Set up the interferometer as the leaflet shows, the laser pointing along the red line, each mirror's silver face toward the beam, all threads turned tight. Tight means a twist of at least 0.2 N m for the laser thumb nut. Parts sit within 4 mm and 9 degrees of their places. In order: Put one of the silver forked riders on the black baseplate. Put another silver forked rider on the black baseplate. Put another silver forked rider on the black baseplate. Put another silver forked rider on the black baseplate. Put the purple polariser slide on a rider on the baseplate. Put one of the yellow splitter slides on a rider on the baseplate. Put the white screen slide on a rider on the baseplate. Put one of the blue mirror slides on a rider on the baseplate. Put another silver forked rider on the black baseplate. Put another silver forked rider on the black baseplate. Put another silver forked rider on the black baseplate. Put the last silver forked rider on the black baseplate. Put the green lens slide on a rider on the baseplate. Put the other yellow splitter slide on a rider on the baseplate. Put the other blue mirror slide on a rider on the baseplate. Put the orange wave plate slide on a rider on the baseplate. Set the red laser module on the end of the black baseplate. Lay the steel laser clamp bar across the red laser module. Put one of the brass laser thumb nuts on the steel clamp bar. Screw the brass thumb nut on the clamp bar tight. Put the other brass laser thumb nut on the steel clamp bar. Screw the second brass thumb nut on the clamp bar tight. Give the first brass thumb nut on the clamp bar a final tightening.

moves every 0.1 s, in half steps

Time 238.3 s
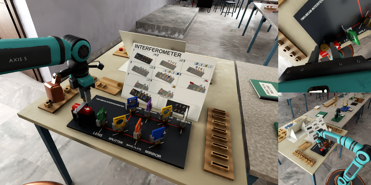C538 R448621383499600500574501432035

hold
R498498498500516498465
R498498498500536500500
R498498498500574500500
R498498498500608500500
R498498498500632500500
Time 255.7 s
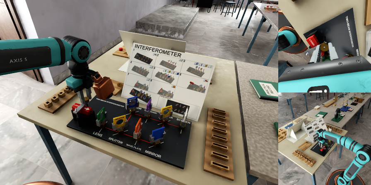C538 R449622383500600500563500577026

R496498497500646500500
R496498499500646500500
R498498500500646502500
R498498500500646502500
R498498500502622502500
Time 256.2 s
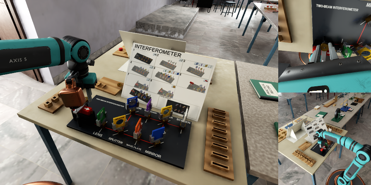C538 R448622383500600500599499485026

R498498500502578500500
hold
hold
hold
hold
R498498500500500502517
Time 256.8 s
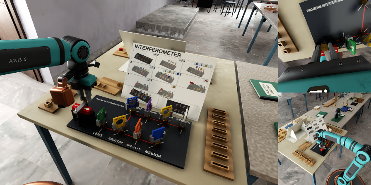C538 R448622383501600500593499462026

hold
hold
hold
R498496498
R498490498
R500482498
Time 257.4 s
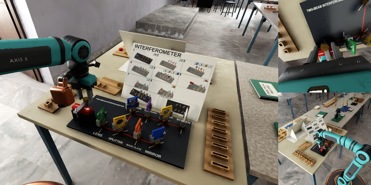C538 R448621383500600500593500462043

R500468498
R500458500500496500500
R500448508500478498500
R500448518500456498500
R503464527500434500500
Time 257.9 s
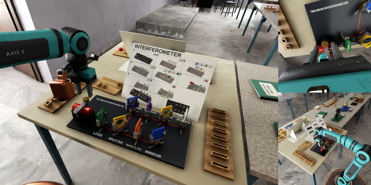C538 R448614384500600500596500471043

R505484534500420500500
R506502538500414500500
R506510540500410500500
R506512538500410500500
R506510538502410500500
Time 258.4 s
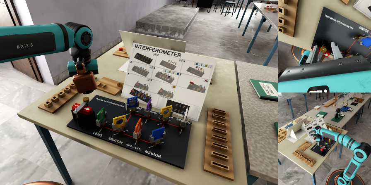C538 R450613392500600499595500530043

R506510538502410500500
R506508540502410498500
R506510538500410498500
R506510538500410498500
R508510538500410500500
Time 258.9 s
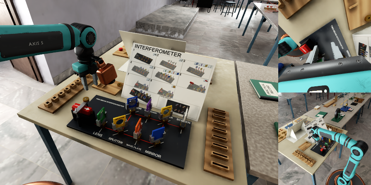C538 R451615400500600500558500581043

R508508538500410500500
R510508541502410500500
R510508541502410498500
R510510541502410498500
R512510541500410498500
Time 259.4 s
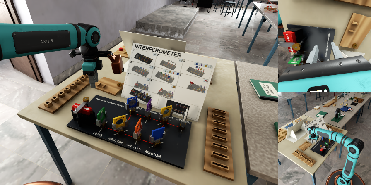C538 R453618409500600500497500600043

R512510539500410500500
R514510540500410500500
R516512540500410500500
R518512542502410500500
R519512545502410500500
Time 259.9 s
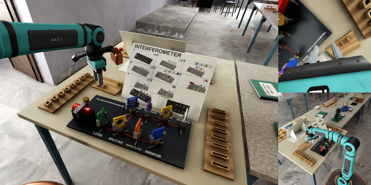C538 R456620417500600499438500578043

R521512545502410500500
R523514546500410500500
R527514546500410500500
R529516547500410500500
R533516548500410500500
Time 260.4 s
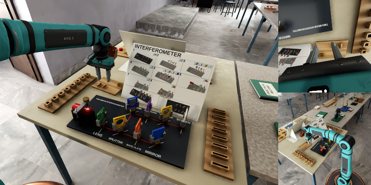C538 R461623427500600500403500525043

R535518548502410500500
R537518548502410500500
R541518549502410500500
R545518548500410498500
R549520549500410498500
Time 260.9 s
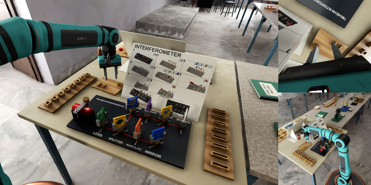C538 R469628438500600500408500462043

R550526547500412498500
R544540542500422500500
R536554532500438500500
R523554519500462500500
R511542506
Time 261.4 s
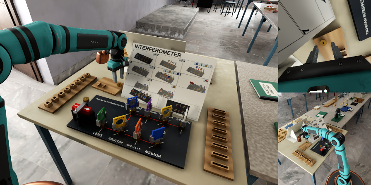C538 R477636446500600500438500421043

R502522500
R500508498
hold
hold
hold
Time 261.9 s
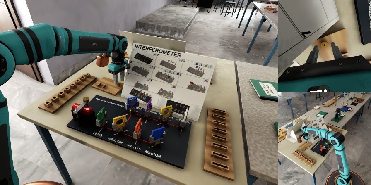C538 R478640446500600500440500420043

R500512500
R500526502
R498534502
R498530500
R498518498
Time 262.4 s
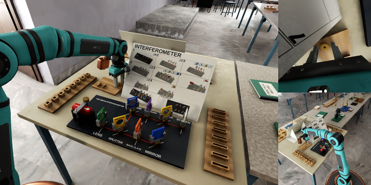C538 R478645447500600500440500420043

hold
hold
hold
R500496498500500500460
R500496498500500500460
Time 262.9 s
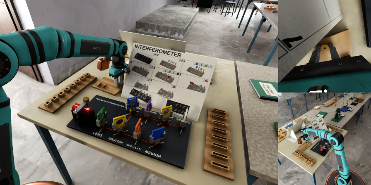C538 R478646447500600500440500420025

R500496498500500500470
hold
R498496500
R498490500
R498482500
R500468498
R497456493500498500500
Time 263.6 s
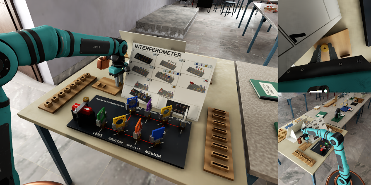C538 R478643447500600500440500420024

R489442475500490500500
R478434450500480500500
R465430423500466500500
R455434401500456500500
R449442389500446500500
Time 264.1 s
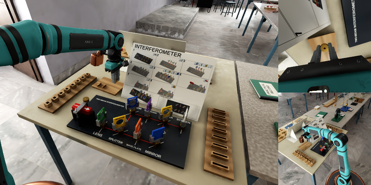C538 R473631437500600500454500411024

R447450383500440500500
R445454380498434500500
R446458378498430500500
R444458378498428500500
R446460378498428500500
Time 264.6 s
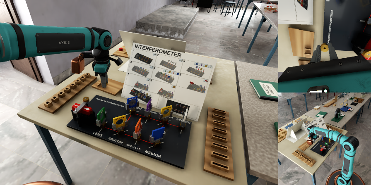C538 R463622413500600501498501400024

R444458378498428500500
R444460378498428500500
R444460378498430502500
R444464376498434502500
R444468378498440500500
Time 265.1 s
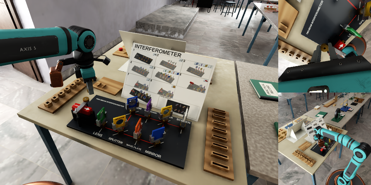C538 R452614388500600500547500412024

R445476380498446500500
R452492396500458500500
R462510417498468500500
R476522448
R487526473
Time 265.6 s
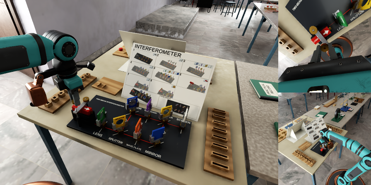C538 R443614368500600500570500429024

hold
R498508498
hold
hold
R498498498
hold
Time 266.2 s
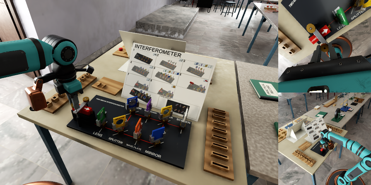C538 R442616367500600500571499430024

hold
R498504498
R498510498
R496516497
R498518498
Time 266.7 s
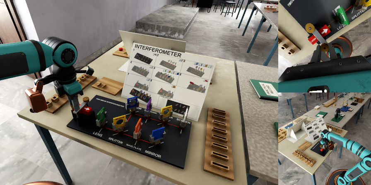C538 R442618367500600500571499430024

R498520498
R498522498
R498524498
R500522498500498502500
hold
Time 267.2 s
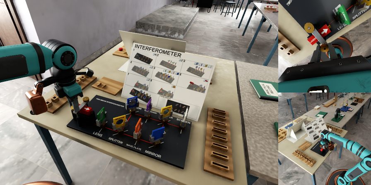C538 R442620367500600500571500430024

R500516500
hold
hold
R500498500
R500484500
R500480500
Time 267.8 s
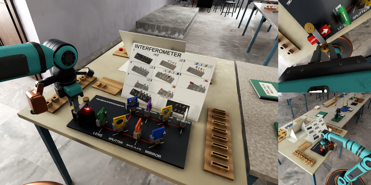C538 R442619367500600500572500430024

hold
hold
hold
hold
R500498500508500491500
R500498500516500483500
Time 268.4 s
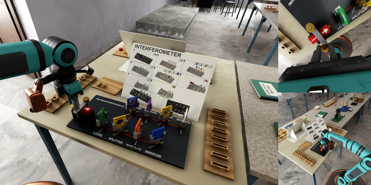C538 R442617367500600500572500430024

R500496500523498478500
R500496500526498475500
R502496502526498475500
R500496502525498477500
R500498500518498483500
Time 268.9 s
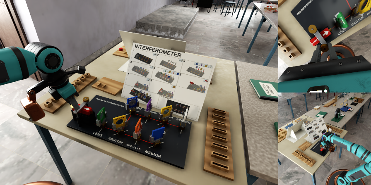C538 R442617368516597517572500431024

R498502500
R500508500
R500514500
R500520498
R498522498
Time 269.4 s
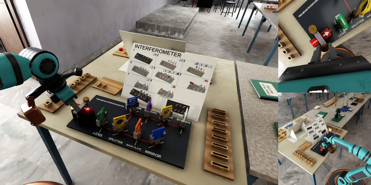C538 R443619367520596521573500431024

R498520500
hold
R500508502
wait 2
R500496502
R500486502
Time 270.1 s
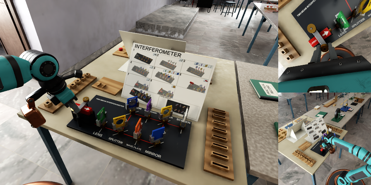C538 R442621367520596521573500431024

R500476502
R500466502
hold
R500484500
hold
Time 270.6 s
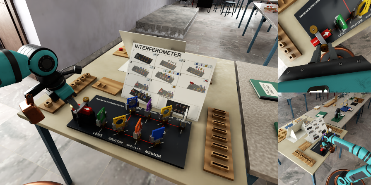C538 R442616367520596521573500431024

hold
hold
R498504500502502500500
R498510500
R500516500
R500518498500502500500
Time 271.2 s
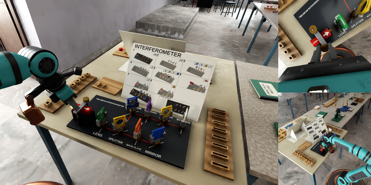C538 R442618368520596522572501431024

R500520498
R498522498
hold
R500520502500500500500
R500508502
hold
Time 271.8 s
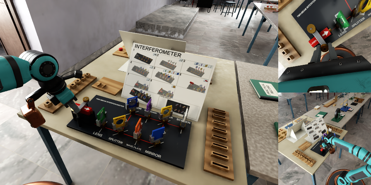C538 R442621367521595522571500430024

hold
R500498502
R500486502
R500476502
R500466502
R500470502
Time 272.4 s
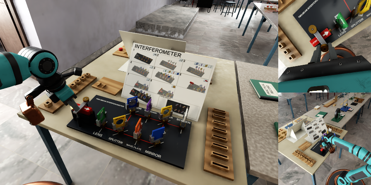C538 R442617367520596521572500430024

hold
hold
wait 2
R500504498500498500500
R500510498
R500516498
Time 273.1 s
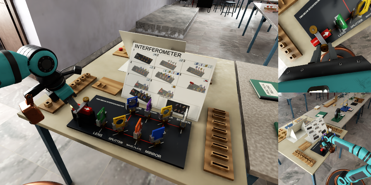C538 R443617367520596522572500431024

R500518500
R500520500
R500522500
hold
R500520500
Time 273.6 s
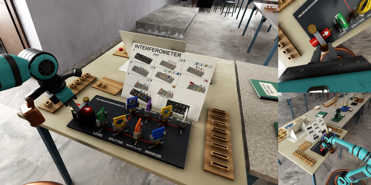C538 R442620367520595522572500431024

hold
hold
R500498502
R500486502
R500476502
R500466502
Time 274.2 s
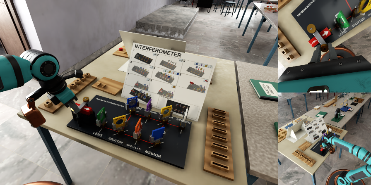C538 R442620367520596521572500431024

R502470502
hold
hold
hold
R498498498493500507500
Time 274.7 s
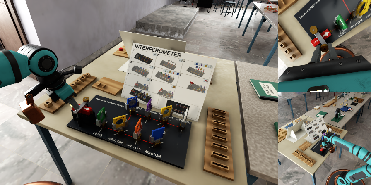C538 R443616368520596522572500431024

R498498498485502515500
R498498498477504524500
R498500498472504529500
R498502498469504532500
R498502498467504532500
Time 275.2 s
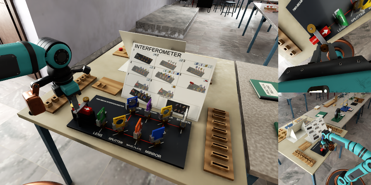C538 R442617367504600505570501429024

R498504498469506530500
R496504497474504525500
R498504498482504519500
hold
R498500498495502505500
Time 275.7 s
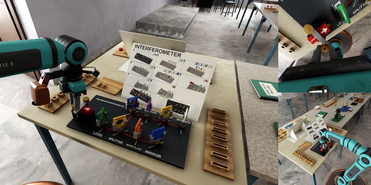C538 R442618367489599490568500427024

hold
hold
hold
R498504498
R498508498
R498510498
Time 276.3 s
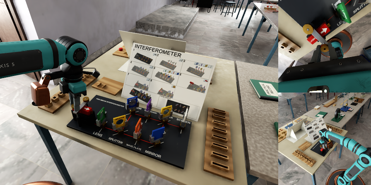C538 R442619367489599489568500427024

R498508500
R498506500
R498506500
hold
hold
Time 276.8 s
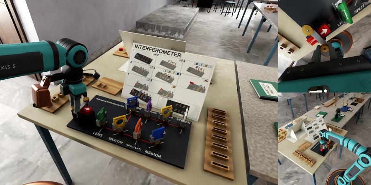C538 R442620367489599489568500427024

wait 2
R498502498
R498506498
R498510498
R498508500
R498506500
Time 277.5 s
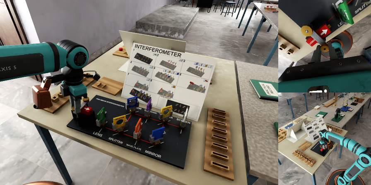C538 R442622367489599489568500427024

hold
hold
R498500500500500500511
R498498500
R500496498506496493500
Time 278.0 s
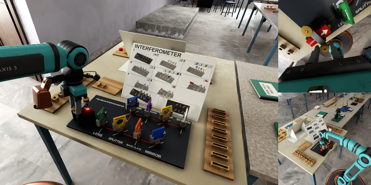C538 R442622367489599489568500427035

R500492498513494488500
R500492498518494481500
R500490498518494481500
R500494498513496486500
R500494500
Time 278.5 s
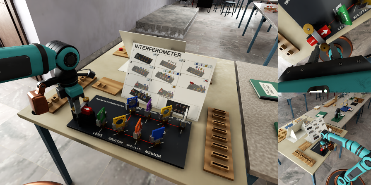C538 R442621367499600499571500430035

hold
hold
R498498498
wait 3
R498498498
hold
hold
R498498498500500498465
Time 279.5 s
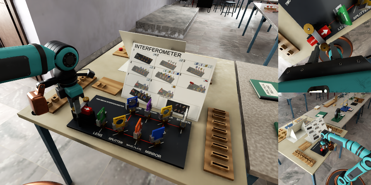C538 R442621367500600500571500430035

hold
hold
hold
R498500498500508500500
R498500498500524500500
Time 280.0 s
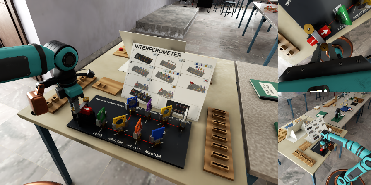C538 R442621367500600500570500428024

R498502498500554500500
R498502498500592500500
R498502498500622500500
R498502498500638500500
R498502498502644500500
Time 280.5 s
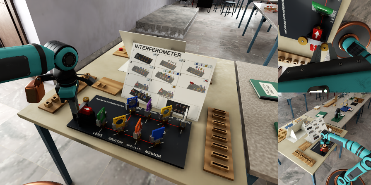C538 R442621367500600500506500400024

R498502498502646500500
R499502496502646500500
R499502496502646500500
R499502496502646500500
R499502496500646500500
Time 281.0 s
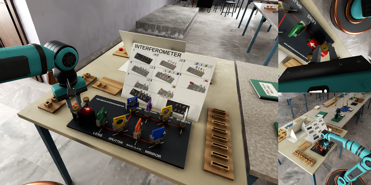C538 R442621367500600500418500443024

R499502496500648500500
R499502496500648500500
R499502496500648500500
R499502496500646500500
R497502495500646500500
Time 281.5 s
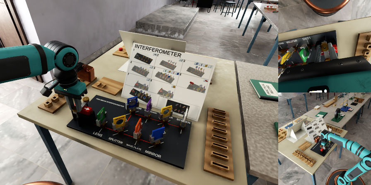C538 R442621367500600500409500542024

R497502495500646500500
R497502495500646500500
R497502495500646500500
R497502495500646502500
R497502495500646502500
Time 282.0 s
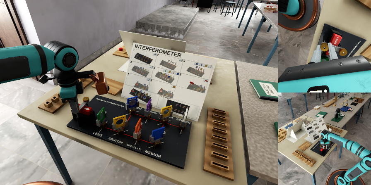C538 R443621367500600500489500599024

R496502497500646502500
R496502497500646502500
R496500497500648502500
R496500497500648502500
R496500497500648502500
